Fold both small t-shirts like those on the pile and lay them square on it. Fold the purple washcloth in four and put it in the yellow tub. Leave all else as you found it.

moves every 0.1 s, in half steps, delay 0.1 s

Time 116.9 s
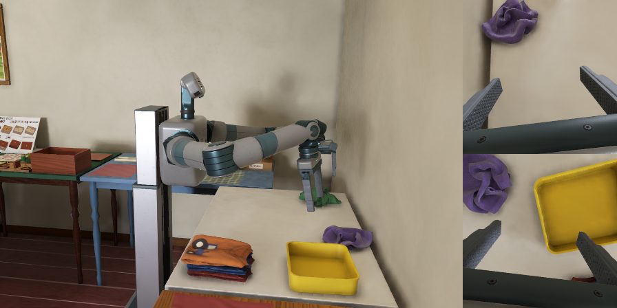C513 R579625581519598501460508409124e494575538 L607632696494577436401502511128e557602801

R473502556497460504500 L505492529515500496500
R471502556497458504500 L507490532515498496500
R471502558496458501497 L507490532517498495500
R470502560496456501500e518494511 L509490534517498495500
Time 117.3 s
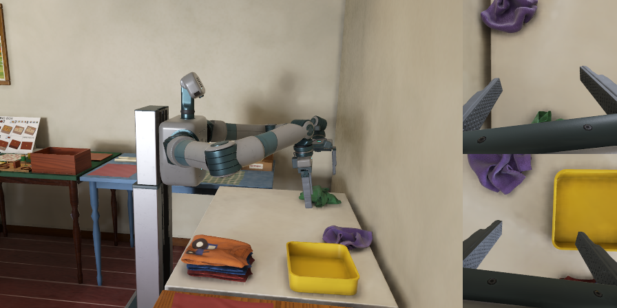C513 R574626590517599503483506402121e495575539 L609631701496582443401503511128e557598802

R470504562495456503500e524494514 L508492536517500495500
R470504562495454503500e524492514 L508494536517500495500
R470504560495454503496 L510494538517500495500
R470502560497454504500 L510494536517498495500
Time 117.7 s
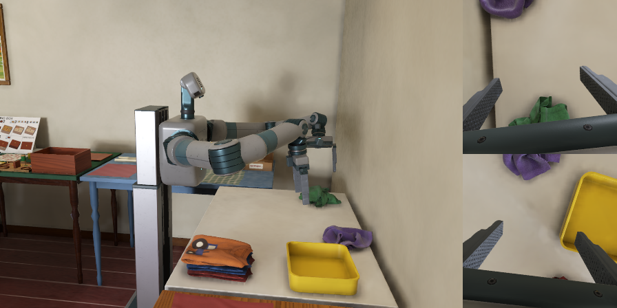C513 R570627601514599504509503400118e498574541 L610629707499588452401505511128e557594802

R468502562497454504500 L510494538517498495500
R468502562495456503500 L512496536519498495500
R468504562495456503496 L512498538519498495500
R470504562495454503500 L510498536519498495500
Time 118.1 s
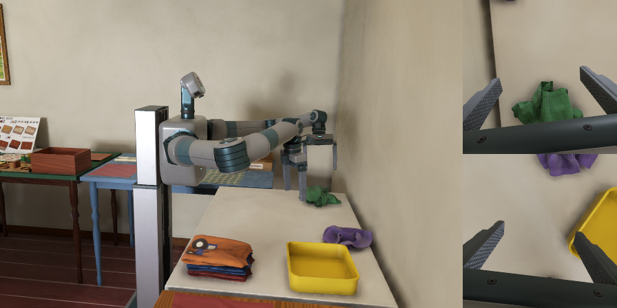C513 R565627611511599505536501407114e503573544 L613629713502592461401507510128e557590802

R470504562495454503500 L510498538517498495500
R470504562495454503500 L508500536517500495500e500478498
R470504560495456503497 L510500538517500495500
R470504560497456504500 L508500536517500495500
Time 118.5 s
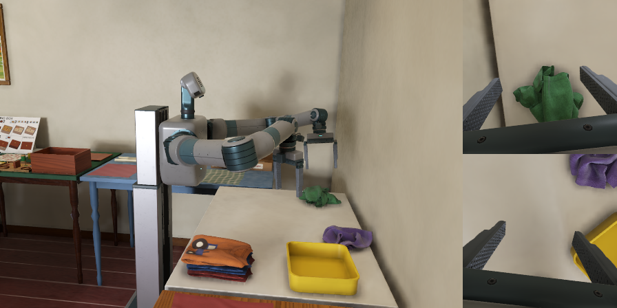C513 R560628622508600504560499420110e509573548 L615629719506596471401509510128e558587802

R469502558497456504500 L508502536517498495500
R471502556497458504500e537492534 L509502534517498495500
R471502556495458503497 L507502532515498494500
R473502554495460503500 L507502532515500496500
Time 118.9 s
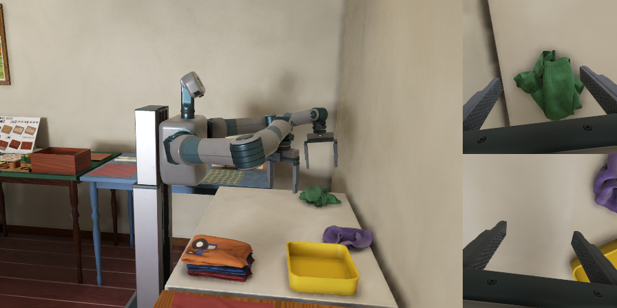C513 R555629632505600504579499439107e515572553 L617630726509598481401511511128e557584802

R471502552495460503500 L505504531515500496500
R474502550497462504500 L505506529513500496500
R474504549498462502497 L504506527513498496500
R476504547498464502500 L502504525511498496500
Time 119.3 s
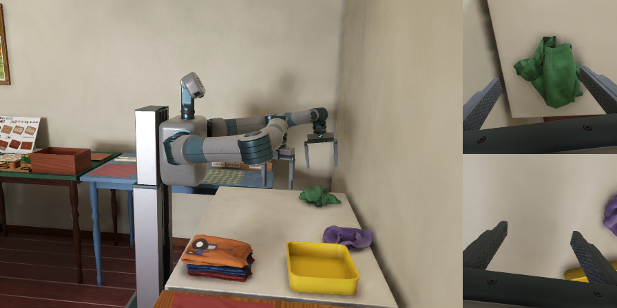C513 R551630641502600502591499460104e522570560 L618631731511599489401512511128e557583802

R477502545498466502500 L502502523511498496500
R477502543498468502500 L501504520511500498500
R480500537498472502500 L501504518509500497500
R484500526498480502500 L500502512506500499500
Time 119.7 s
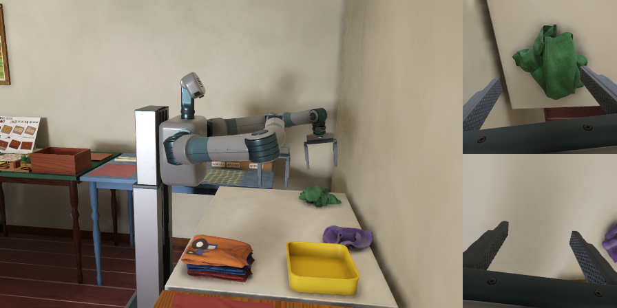C513 R547631649501600501598499479101e528570566 L619632735513599496402514511128e557582802

hold
hold
hold
hold
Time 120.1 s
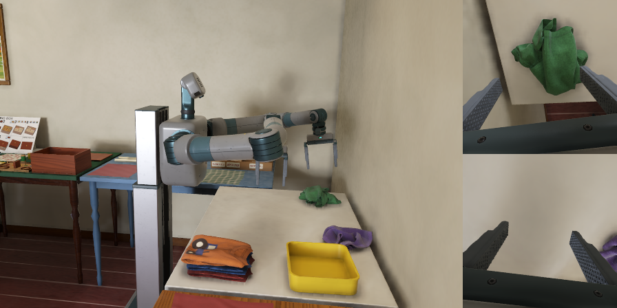C513 R545631652500600500599500488101e531570569 L619632737514599498402514512128e557582802

hold
hold
R498500498 L496498497
hold
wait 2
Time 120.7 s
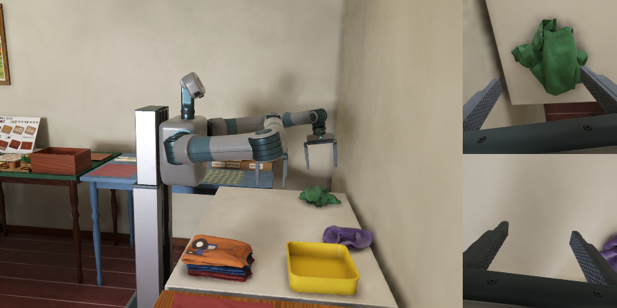C513 R545631652500600500599500488101e530570569 L619632736514599498402514512128e557582802

hold
L503498494500492500493
L506500489500482500486
L510500485498474502500
L511502483498470502491
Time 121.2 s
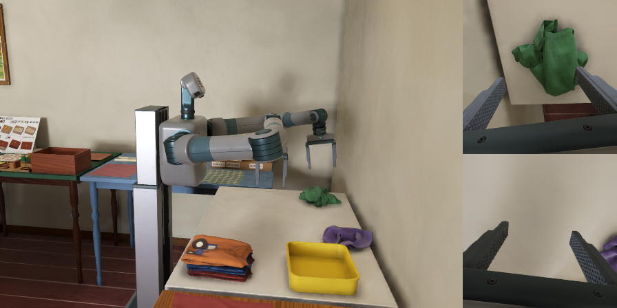C513 R545631652500600500599500488101e530570569 L620632736514599499401514508114e558582801

L513504484498466502500e513494472
L513506482498464502490e516494466
L513510482498464502500e516498466
L513512484498462502490e516506466
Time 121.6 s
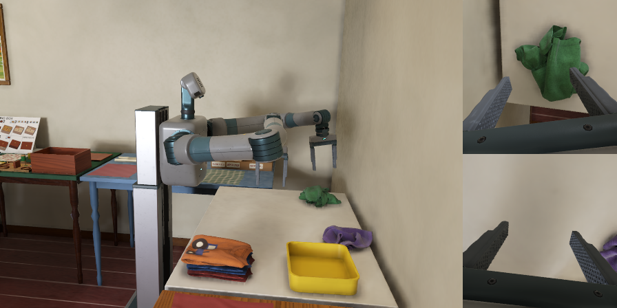C513 R545631652500600500599500488101e530570569 L622633733512599500401512488095e560581797

L513516484498460502500
L512520486498458502489
L512522488497458504500
L510524487497456504489
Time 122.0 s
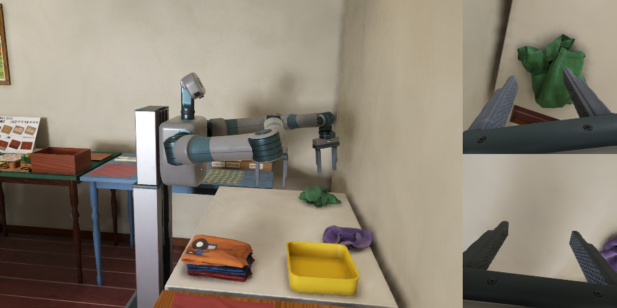C513 R545631652500600500599500488101e530570569 L625636730511599501407511465074e562582792

L510524489498456502500
L510526489498454502488
L507530491496454501500
L507532493495454503489
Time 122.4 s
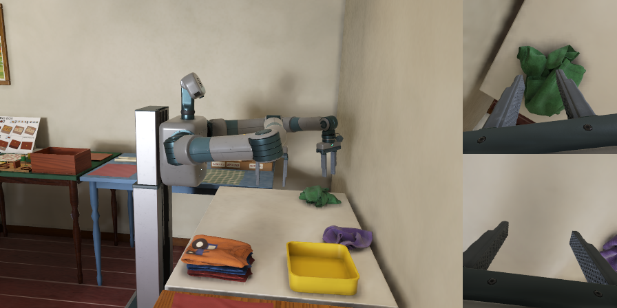C513 R545631652500600500599500488101e530570569 L627641728508600503419508442051e563585788

L505532497497454504500
L505530497497454504496
L503530496498452502500
L505530497498454502500
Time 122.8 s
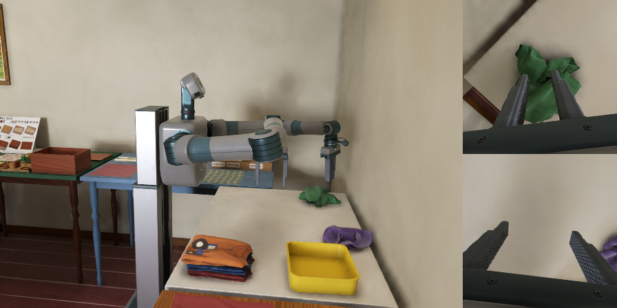C513 R545631652500600500599500488101e530570569 L629646727505600502438505421036e564589785

L504530499498454502500e504512485
L502530498498456502500e504514485
L500530500496456501500e504516490
L500530500496456501500
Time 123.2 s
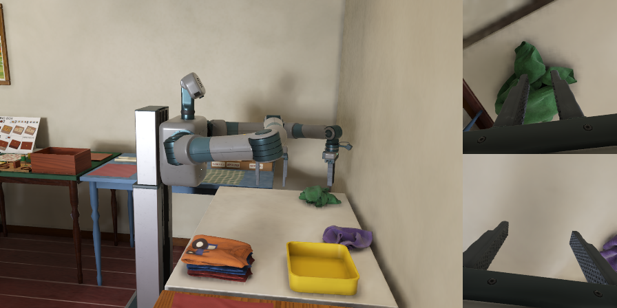C513 R545631652500600500599500488101e530570569 L630652726503600502462503407036e565591783

L500528502497458504500
L500528502497460504500
L498526500498464502500
L500526502498468502500
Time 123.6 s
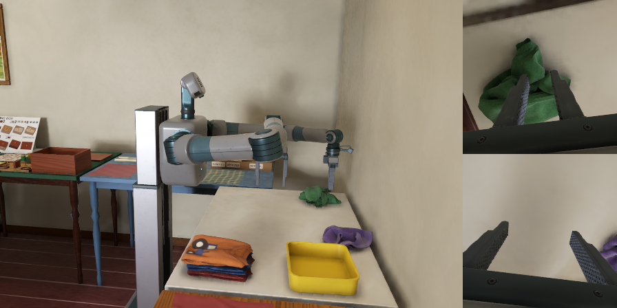C513 R545631652500600500599500488101e530570569 L630657727501600501487501401036e565594782

L500522502498478500500
L498522502
L498520502
L498516502
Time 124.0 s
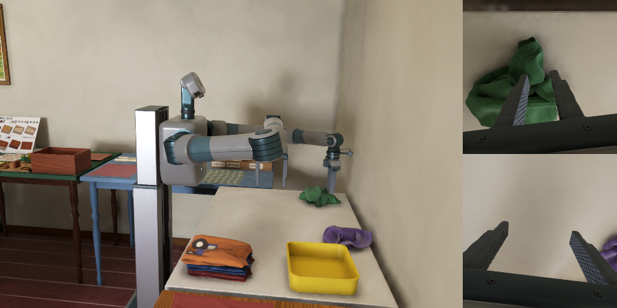C513 R545631652500600500599500488101e530570569 L630662727500600500502500400036e565598782

L498510502
hold
hold
hold
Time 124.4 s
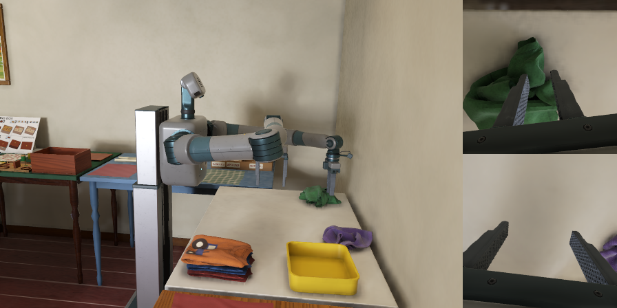C513 R545631652500600500599500488101e530570569 L630665727500600500502500400036e565599783

L500516500
L500534500
L502548500
L502550502
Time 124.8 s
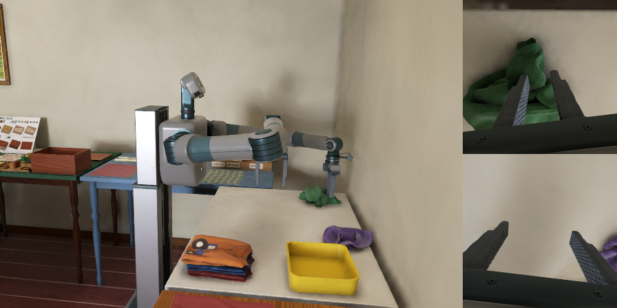C513 R545631652500600500599500488101e530570569 L630668727500600500502500400036e565600782

L502544502
L500536502500500500500
L498526500
L498516500
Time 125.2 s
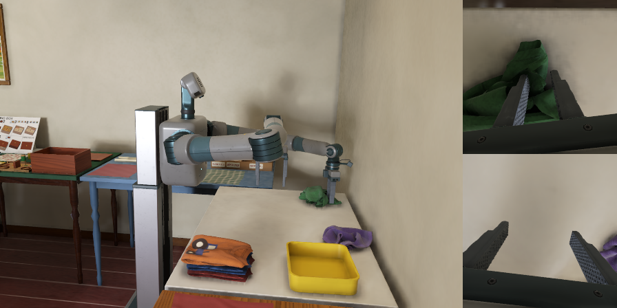C513 R545631652500600500599500488101e530570569 L631676727500600500502500400036e564605781

L498512502
hold
L498510502500500500490
L498508500500500500490e501500494
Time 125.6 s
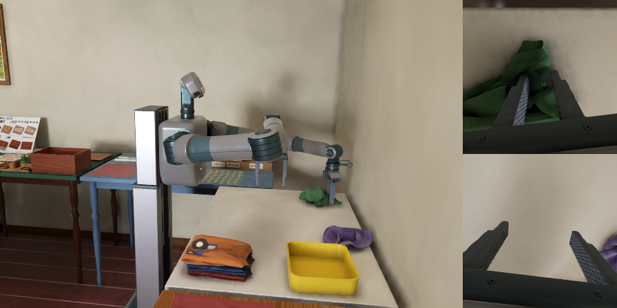C513 R545631652500600500599500488101e530570569 L631676727500600501502500400036e564605781

Le501498496
L498508498498500500503
L498508498498500500496
hold
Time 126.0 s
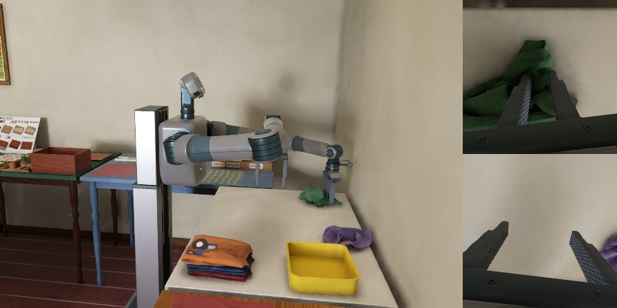C513 R545631652500600500599500488101e530570569 L631676727501600501502501400030e565604780

hold
L496508497
L496508497496500501492
hold
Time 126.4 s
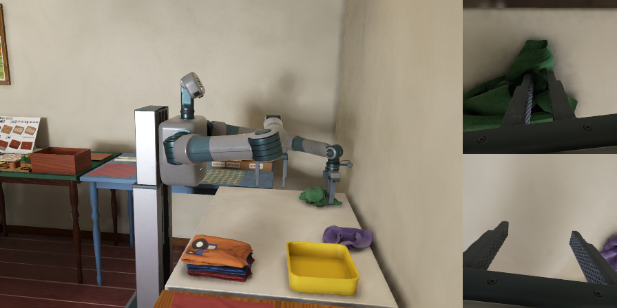C513 R545631652500600500599500488101e530570569 L631676727501600502502501400017e565604780

hold
hold
L496508497498500500494
hold
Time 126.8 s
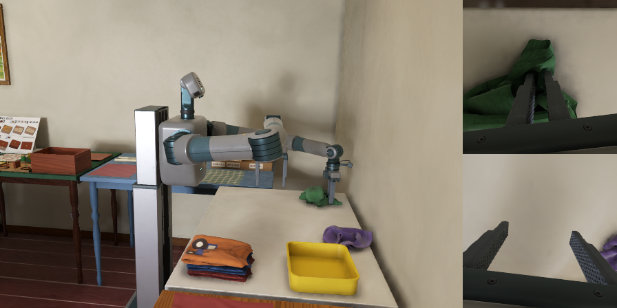C513 R545631652500600500599500488101e530570569 L631676727500600501502501400012e565604780

L497508495
hold
L497508495498500500494
L496508497498500500494
L496508497498500500503
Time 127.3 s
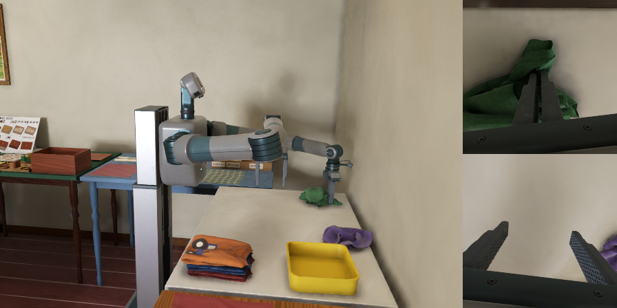C513 R545631652500600500599500488101e530570569 L631676727500600501502501400006e565604780

hold
L496508499498500502495
hold
hold
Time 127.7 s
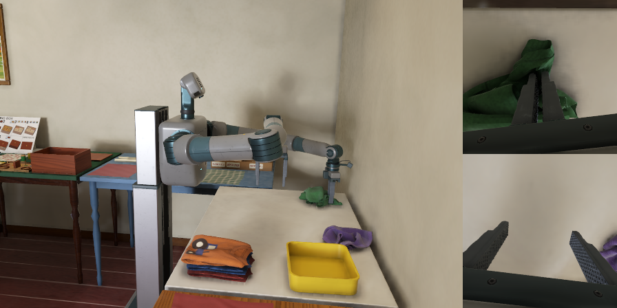C513 R545631652500600500599500488101e530570569 L631677727501600500502500400005e565605780

L496508497500500500500
hold
hold
hold
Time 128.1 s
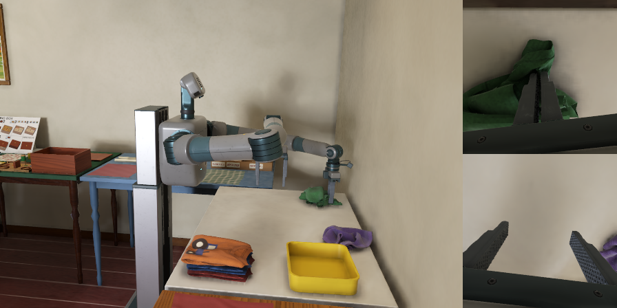C513 R545631652500600500599500488101e530570569 L631677727500600501502501400005e565605780

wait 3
L497486495498502502500
L493460491498506502500
L490432484498508500500
L487410482500510500500
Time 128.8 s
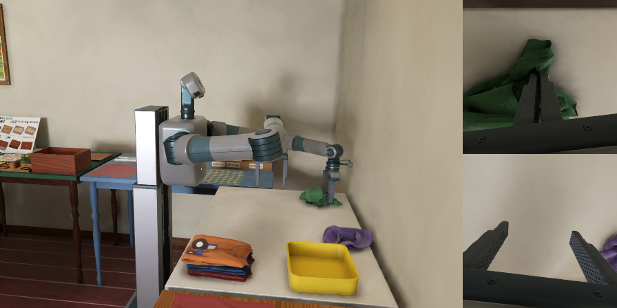C513 R545631652500600500599500488101e530570569 L631675726500600500501500400005e565604780

L481398479500510500500
L477394476500512500500
L474396474500512500500e506446491
L472402475500510500500e506446491
